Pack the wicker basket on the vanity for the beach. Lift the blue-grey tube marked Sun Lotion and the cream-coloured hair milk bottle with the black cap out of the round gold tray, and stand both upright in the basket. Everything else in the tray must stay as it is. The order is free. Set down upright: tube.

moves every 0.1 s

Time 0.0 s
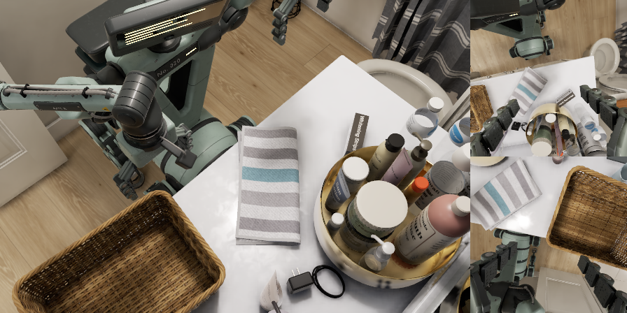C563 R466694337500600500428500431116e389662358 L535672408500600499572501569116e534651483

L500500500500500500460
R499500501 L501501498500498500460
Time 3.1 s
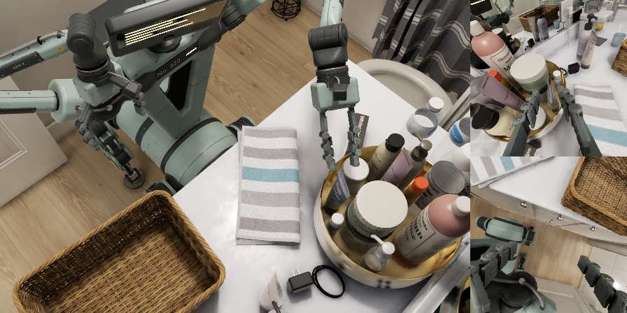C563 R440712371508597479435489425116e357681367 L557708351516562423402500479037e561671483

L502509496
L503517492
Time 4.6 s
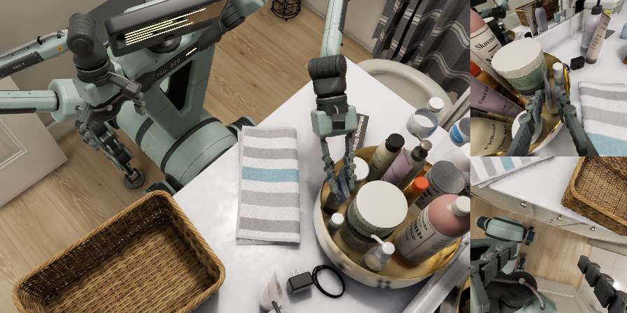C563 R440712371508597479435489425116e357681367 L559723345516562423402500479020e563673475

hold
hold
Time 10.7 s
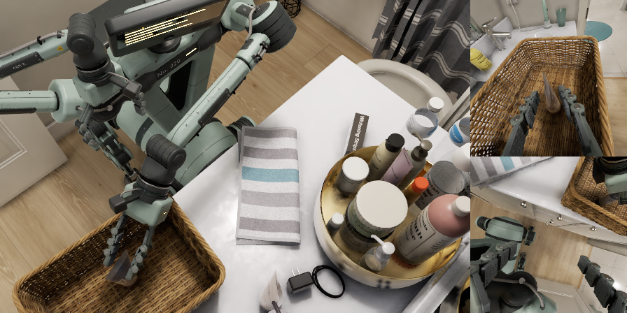C563 R440712371508597479435489425116e357681367 L446724303461562432413500550042e520678412

L504488506
L507478511
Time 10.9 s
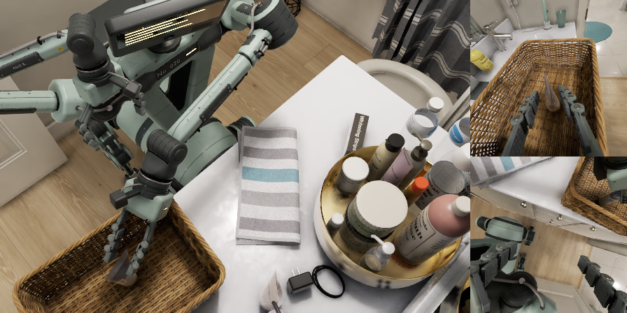C563 R440712371508597479435489425116e357681367 L447721304461562432413500550042e521676413

L509470515
L511464519500499500500
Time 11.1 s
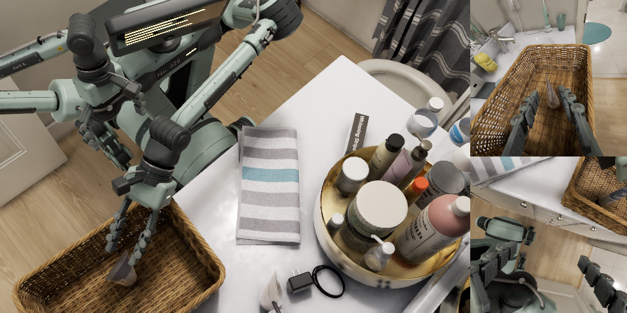C563 R440712371508597479435489425116e357681367 L449714308461561431413500549042e524674417

L514461520500498500524
L523465522501495500500
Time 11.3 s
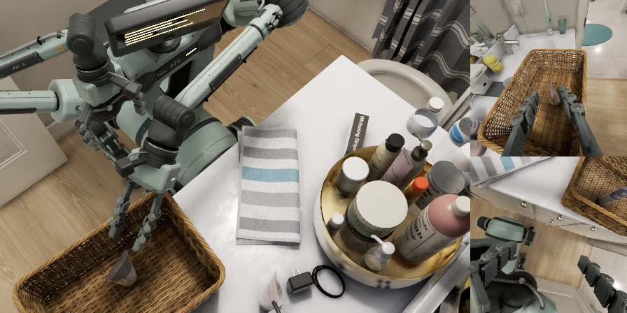C563 R439712371508597479435489425116e357681367 L453705313463561430412500547042e526670422

L534473523501491500500
L542483523501488500500
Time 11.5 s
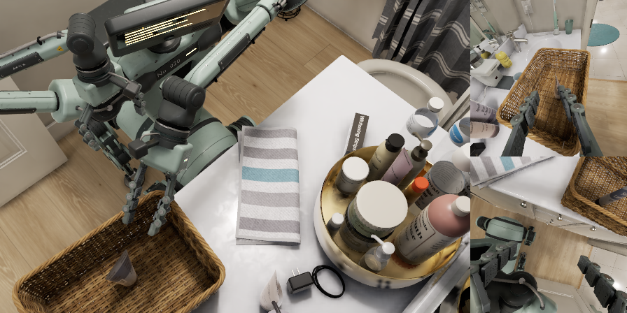C563 R440712371508597479435489425116e357681367 L459701317467562429409500542042e529665429

L547492523502485500500e508478539
L549497522502483499500
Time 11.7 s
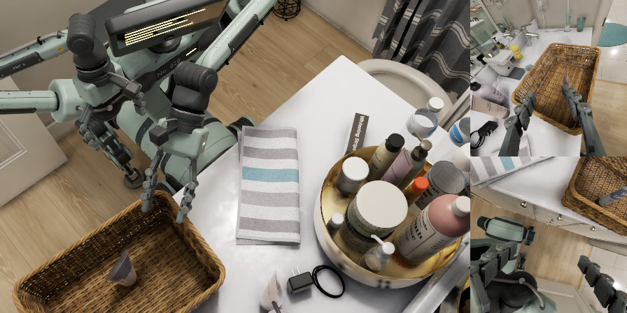C563 R440712371508597479435489425116e357681367 L472698323477562425404500529062e532661438

L549498522502483499500
L549498522502483499500
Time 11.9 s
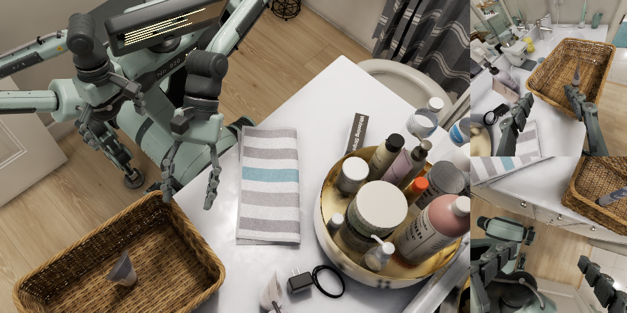C563 R439712371508597479435489425116e357681367 L482698328487563424401500517066e533657447

L550498522502483500500
L549498522502483500500
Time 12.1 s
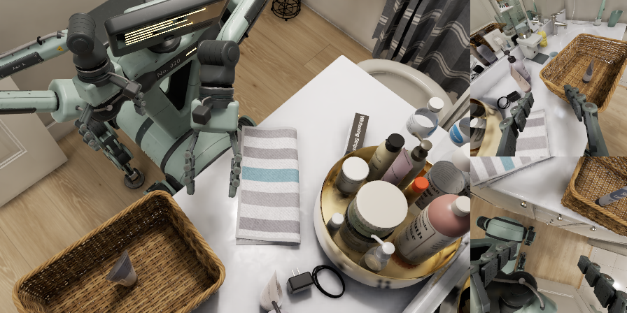C563 R440712371508597479435489425116e357681367 L491697332494564423400499507066e534654454

L549498522502483499500
L549497522502483499500e510499523
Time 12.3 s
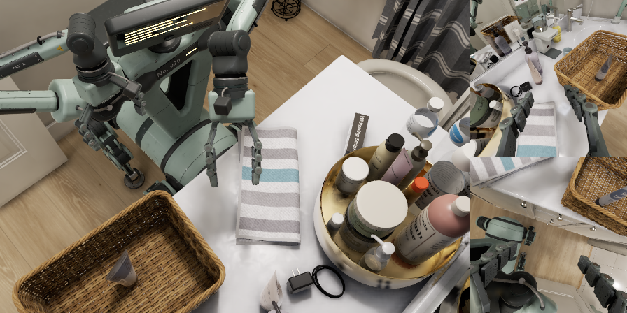C563 R440712371508597479435489425116e357681367 L501697337504565424400500495066e534653461

L549497523502483500500e520507517
L550499523502483500500e518507516
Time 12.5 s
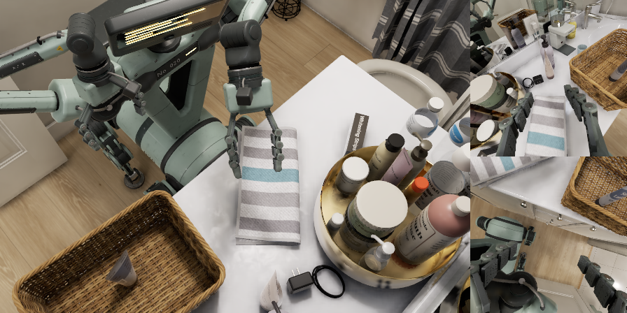C563 R440712371508597479435489425116e357681367 L515696343515566426402499479066e539654465

L549498522502483500500e516507515
L548497522502483500500e513506515
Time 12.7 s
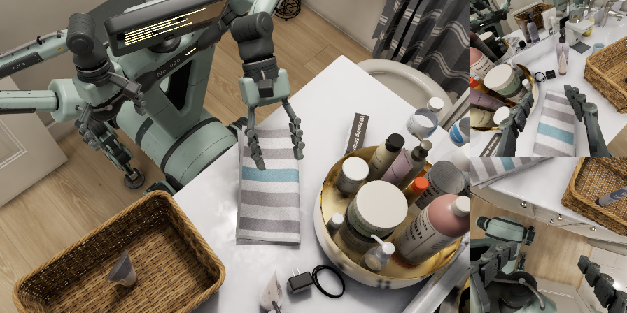C563 R439712371508597479435489425116e357681367 L525695348524567430406499467066e542656469

R500500500 L549498522502483500500e513507513
L549497523502483500500e514508512
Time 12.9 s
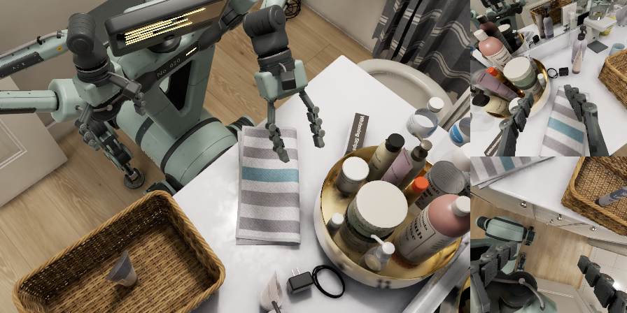C563 R439712371508597479435489425116e357681367 L536695353533568434411500455066e545657472

L549498523502483500500e511507511
L549498523502483501500e513510509
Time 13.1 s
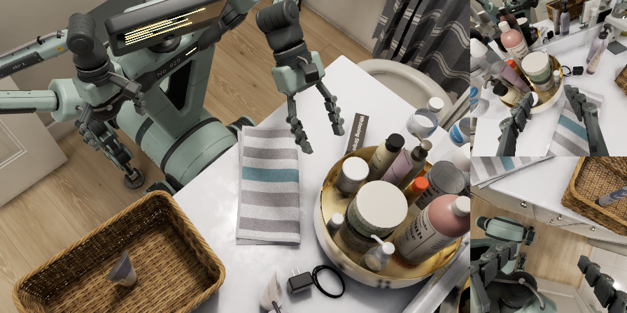C563 R439712371508597479435489425116e357681367 L544694357538568438415500447066e548659475

L548497522502483501500e512510508
L548499521501483500500e507506508
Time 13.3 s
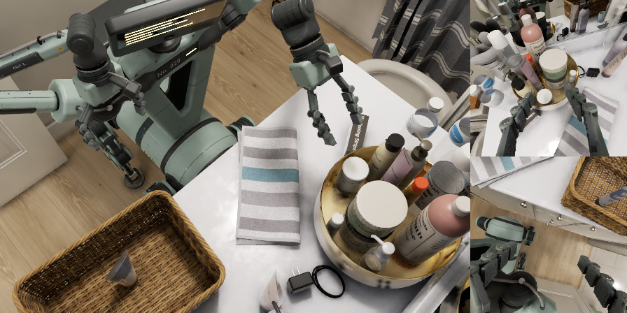C563 R440712371508597479435489425116e357681367 L558694363547570446425499434066e551662477

L547501519501484500500e504503507
L544504513501486500500
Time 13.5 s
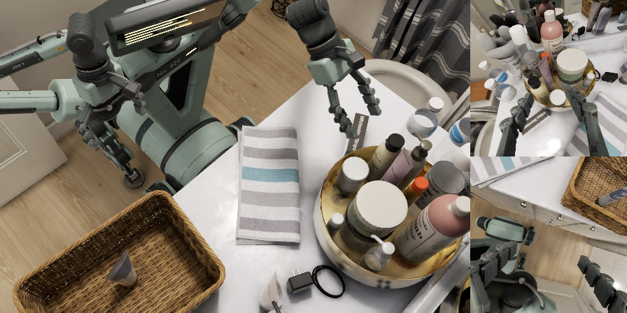C563 R439711371508597479435489425116e357681367 L568694367552570452433499426066e553663479

L539509506501490500500
L527511500501494500500
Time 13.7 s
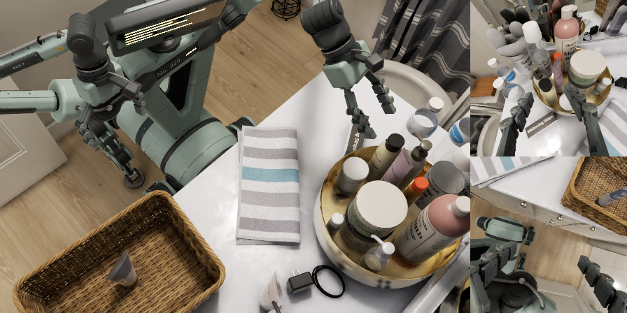C563 R439712371508597479435489425116e357681367 L576697368555571456438500422066e554664479

L515509497
L506504497
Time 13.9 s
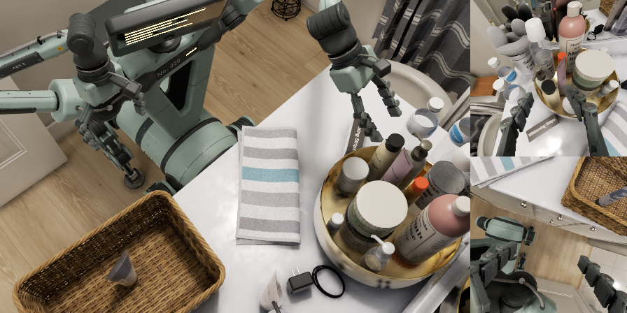C563 R439712371508597479435489425116e357681367 L578698367556571457438500421066e555665478

hold
L500501500
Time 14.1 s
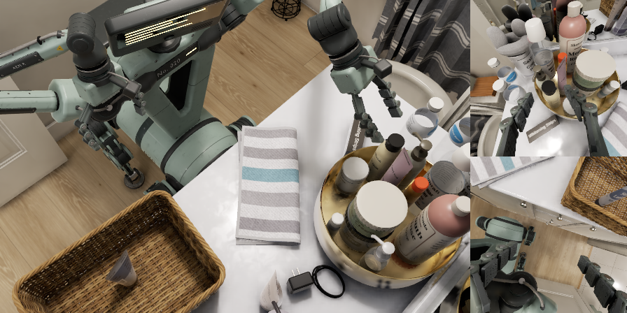C563 R440712371508597479435489425116e357681367 L578698367556571456438500421066e555665478

hold
L500501500
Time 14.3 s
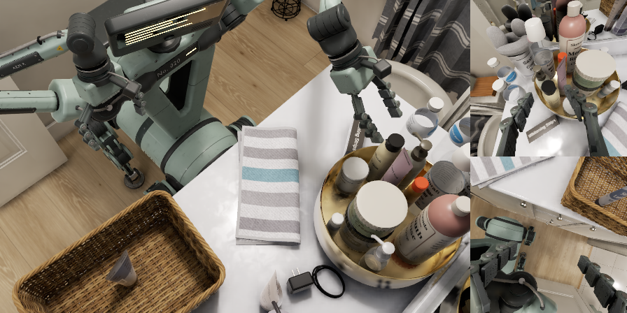C563 R439712371508597479435489425116e357681367 L578698367556571456438500421066e555665478

L501504499
L503509498
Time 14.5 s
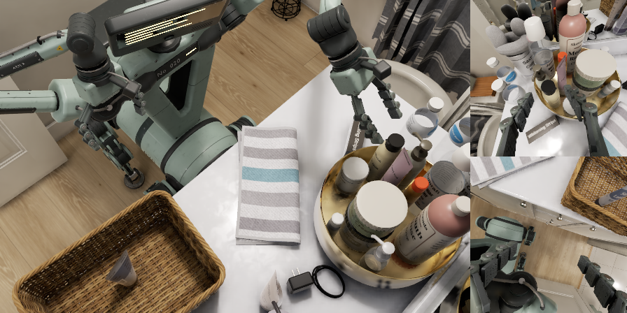C563 R439712371508597479435489425116e357681367 L579700367556571456438500421066e555665478

L506518496
L507525495
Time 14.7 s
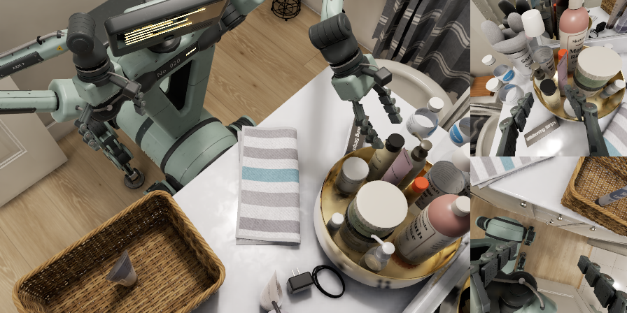C563 R439712371508597479435489425116e357681367 L580704366556571457438500421066e557666477

L508527494
L508527494e505505495
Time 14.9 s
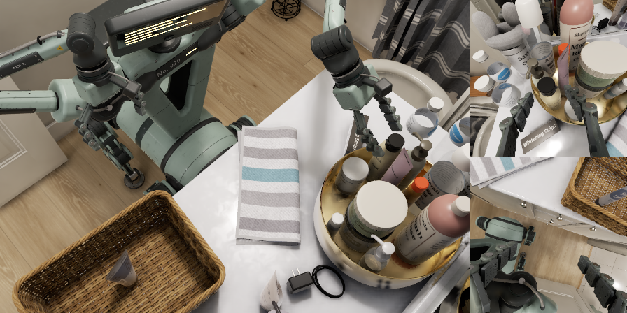C563 R439712371508597479435489425116e357681367 L582709365556571457438500421066e558668476

L506525495
L505521496
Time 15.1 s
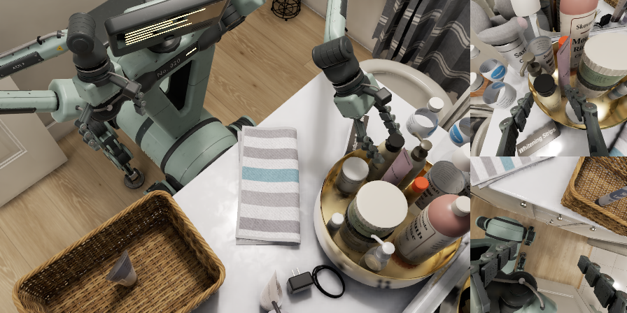C563 R439712371508597479435489425116e357681367 L583716364556571457438500421066e559669475

L504515497
L503510498
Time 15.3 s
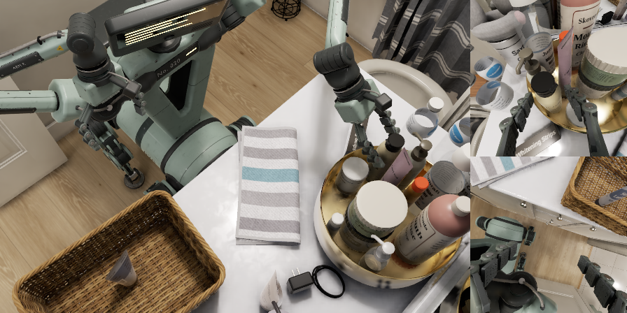C563 R440712371508597479435489425116e357681367 L584719363556571457438500421066e560670474

L501505499
hold
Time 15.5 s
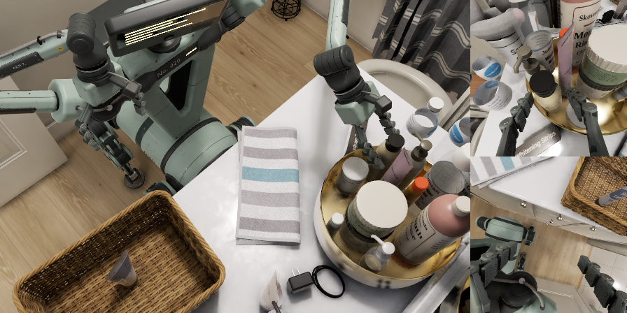C563 R439712371508597479435489425116e357681367 L584719363556571457438500421066e561670474

hold
L500500500500500500460
L500500500500500500460
L500500500500500500460
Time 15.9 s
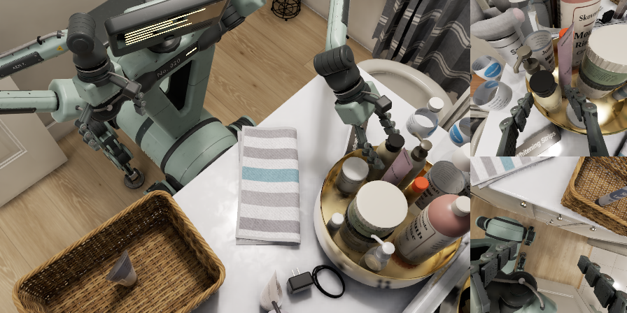C563 R439712371508597479435489425116e357681367 L584720363556571457438500421063e561670474

hold
L500500500500500500460
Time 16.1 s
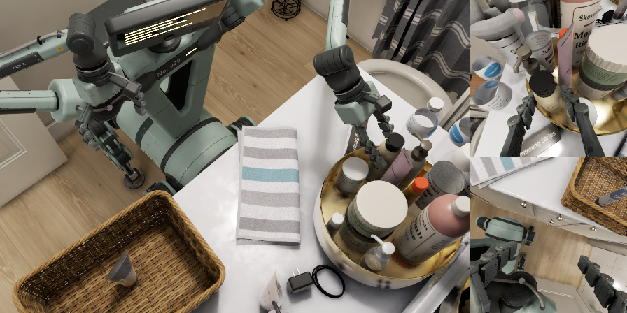C563 R439712371508597479435489425116e357681367 L584720363556571457438500421049e561670474

L500500500500500500460
L500500500500500500490
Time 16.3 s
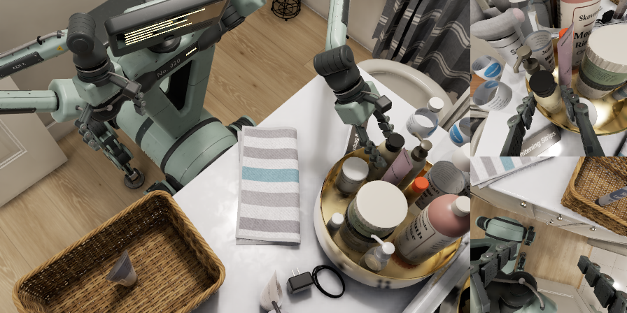C563 R439712371508597479435489425116e357681367 L584720363556571457438500421049e561670474

L500500500500500500490
L500497500500500500490
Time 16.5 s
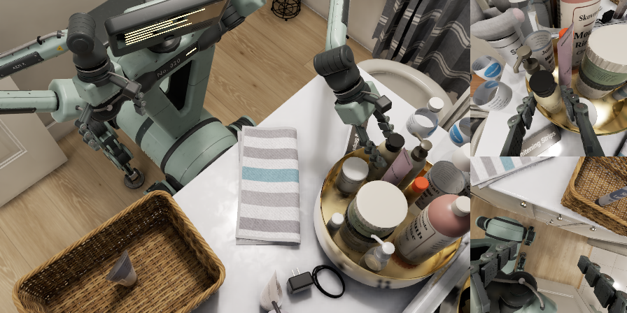C563 R439712371508597479435489425116e357681367 L584720363556571457438500421048e561670474

L500491500
L499479500
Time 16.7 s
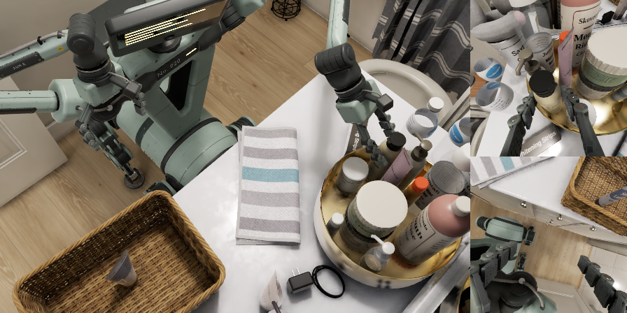C563 R440712371508597479435489425116e357681367 L585717363556571457438500421048e560670474

L499467500
L499458501e490489501
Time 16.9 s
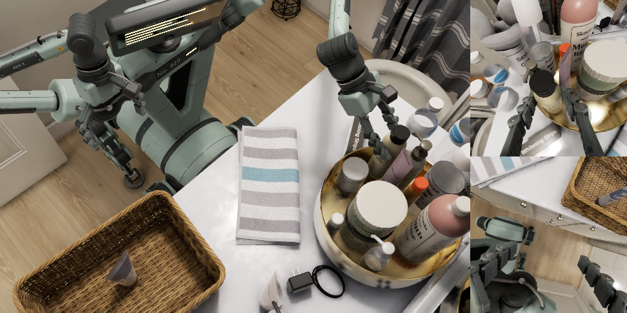C563 R440712371508597479435489425116e357681367 L584709363555571457438500421048e559669474

L498453502e487488501
L495452504e488488501
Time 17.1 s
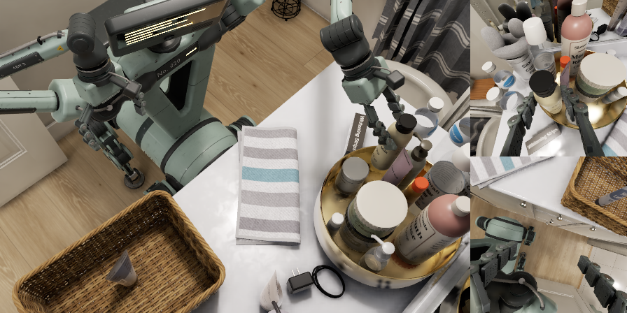C563 R440712371508597479435489425116e357681367 L584698363555571457438500421048e557666474

L491457506e488489502
L491466507
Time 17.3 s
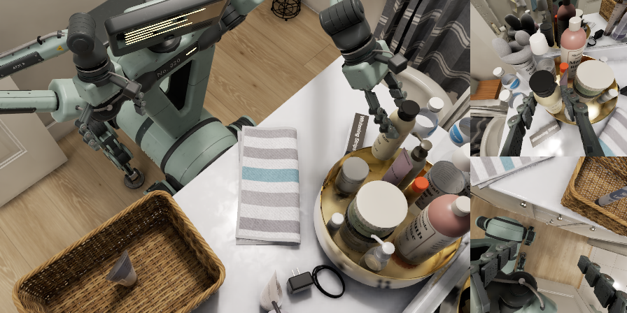C563 R439712371508597479435489425116e357681367 L582689365555571457438500421048e554664474

L493477505
L496488503
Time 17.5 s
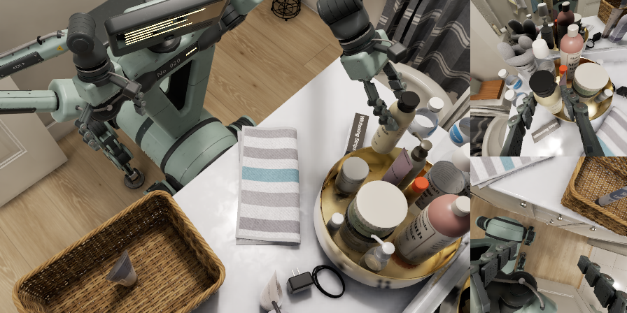C563 R439712371508597479435489425116e357681367 L580686366556571457438500421048e552663475

hold
hold
hold
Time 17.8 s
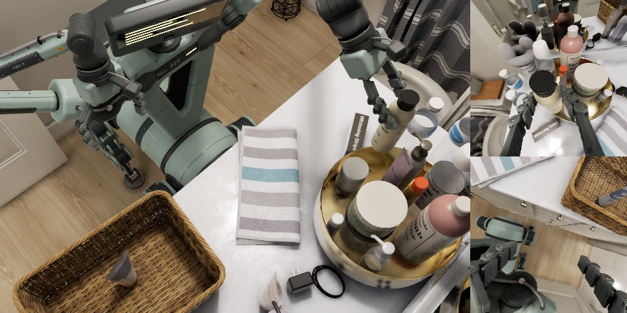C563 R440712371508597479435489425116e357681367 L580685366556571457438500421048e552662475

L494499497500501500500
L486499493500504500500
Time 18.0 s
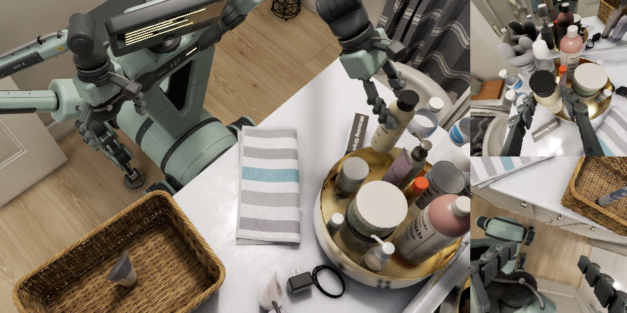C563 R440712371508597479435489425116e357681367 L579685366555571456438500422048e552662475

L474499487500509500500
L464500481499513500500
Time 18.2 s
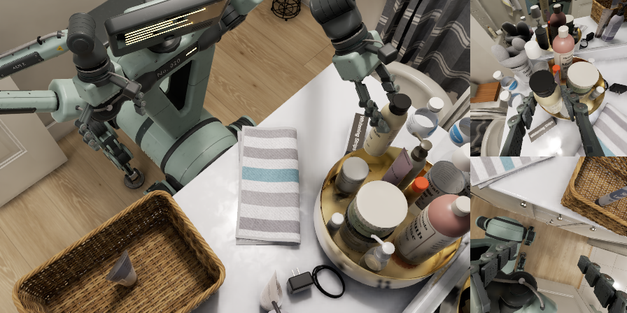C563 R440712371508597479435489425116e357681367 L574685363552571453433500426048e552662474

L458500477499516500500
L455500476500517500500e496498488
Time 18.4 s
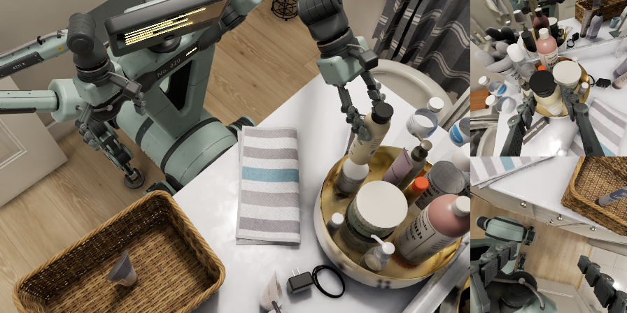C563 R440712371508597479435489425116e357681367 L565685358547570446425500434048e552662472

L453500475500517500500e494497486
L452499474500517500500e496499483
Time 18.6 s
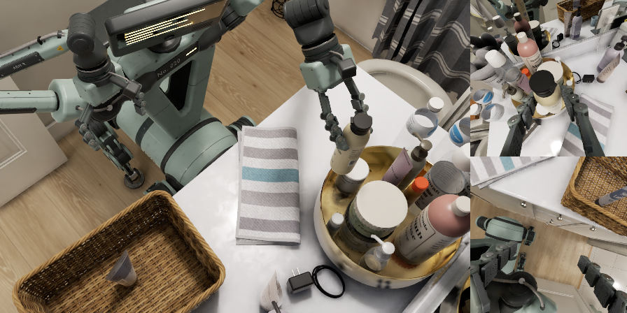C563 R440712371508597479435489425116e357681367 L557685354541571443419500442048e550661469

L453499474500518500500e497500481
L454499474500518500500e496501480
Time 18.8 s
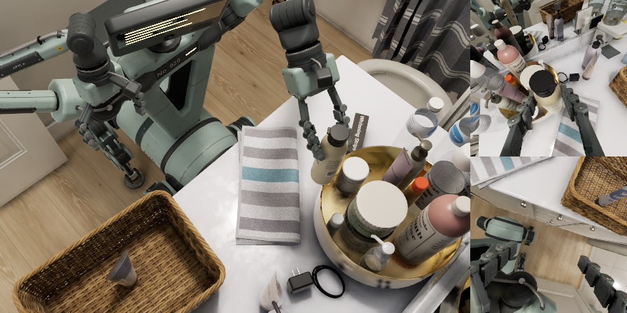C563 R440712371508597478435489425116e357681367 L544685346531571437410500456048e549661464

L454499474499517500500
L454500474499517501500
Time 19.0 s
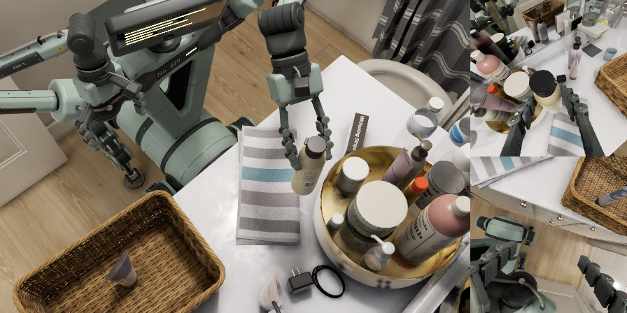C563 R439712371508597478435489425116e357681367 L533685341523571433405501468048e548662459

L454500474500517501500
L454499474500517500500
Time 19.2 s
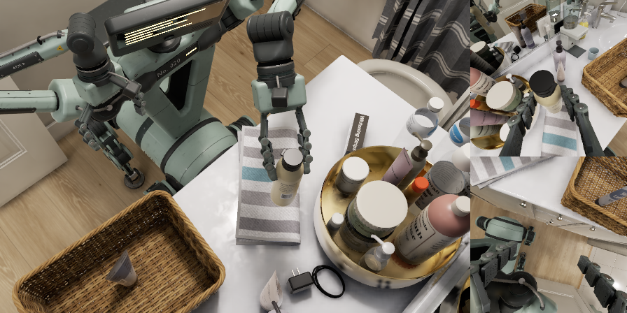C563 R440712371508597478435489425116e357681367 L523685335513571431402500481048e547663453

L454499473499518500500
L454499473499518500500
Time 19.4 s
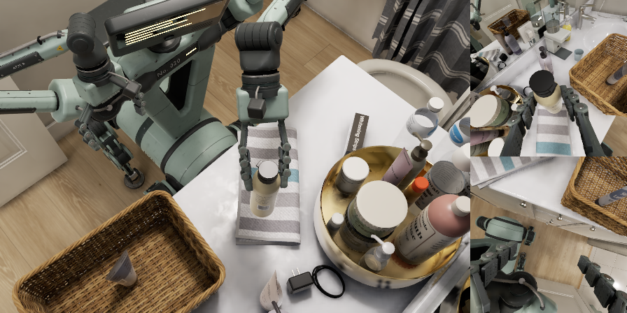C563 R439712371508597478435489425116e357681367 L513685329504571430400500495048e545664446

L455500473499517500500e486507469
L454500473499517500500e483508468
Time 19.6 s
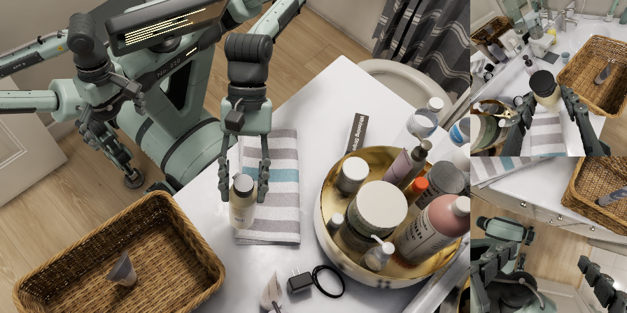C563 R440712371508597478435488425116e357681367 L503685323495571430400500508048e542666439

L454499473499517501500
L455500473499517501500
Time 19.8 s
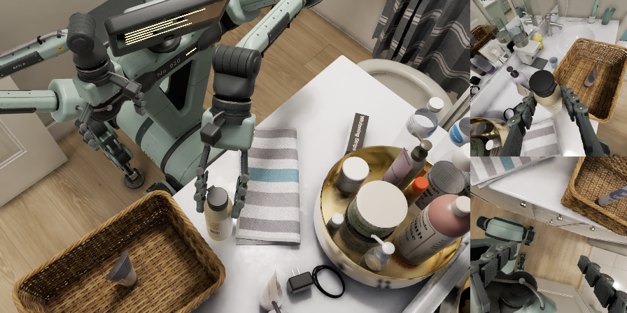C563 R439712371508597478435488425116e357681367 L495685318488571431402500518048e537669431

L456502473499517500500
L457506473499516500500
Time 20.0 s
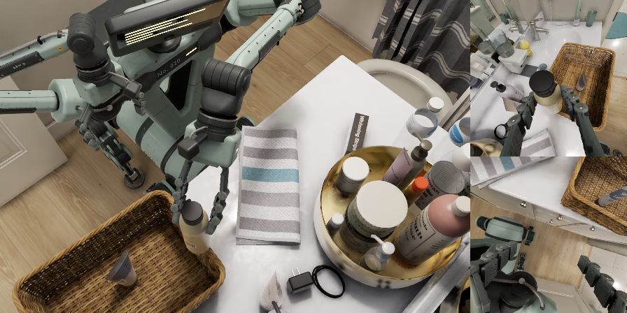C563 R440712371507597478435488425116e357681367 L482685310476571434406500534048e532672422

L463517477499514500500
L470529482499511500500
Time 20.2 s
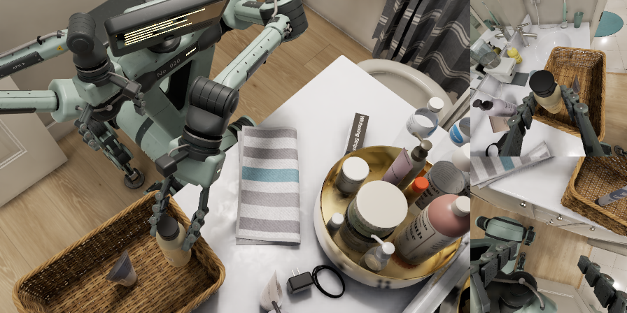C563 R439712371508597478435488425116e357681367 L474689305469571437410500544048e526677415

L482538488499507500500
L491543495500504500500
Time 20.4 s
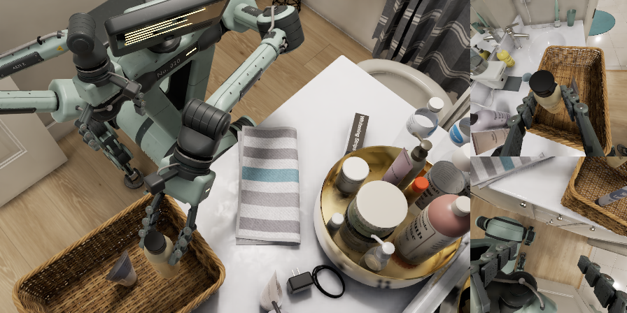C563 R439712371508597478435489425116e357681367 L470695302466571438413500549048e526681412

L498545499
L501543501
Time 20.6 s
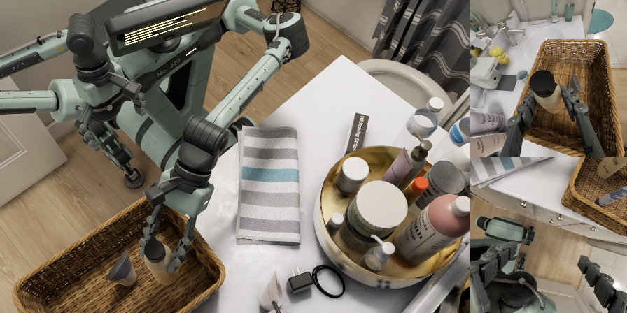C563 R439712371508597479435489425116e357681367 L468708301464571439414500551048e530684411

L501535501
L500525501
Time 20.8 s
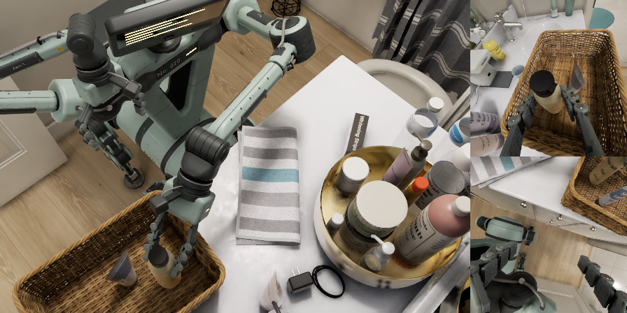C563 R440712371508597479435489425116e357681367 L468716301464571439414500551048e533687411

L500517501500500500500
L501510501e503500501
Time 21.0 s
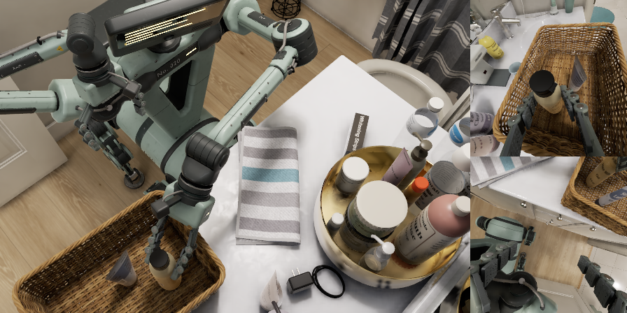C563 R439712371508597479435489425116e357681367 L468720302464571439414500551048e534688411

L501505501e501498501
hold
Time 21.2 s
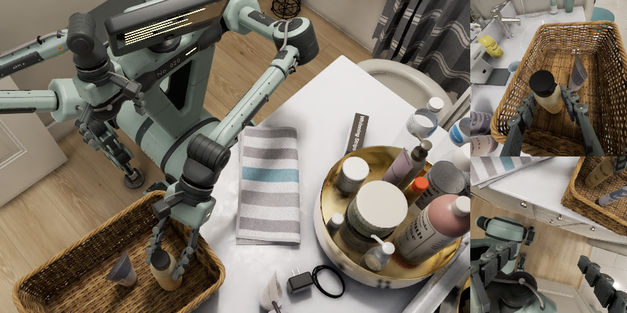C563 R439711371508597479435489425116e357681367 L468721302464570439414500551048e535688411

hold
L500502500501500500520
hold
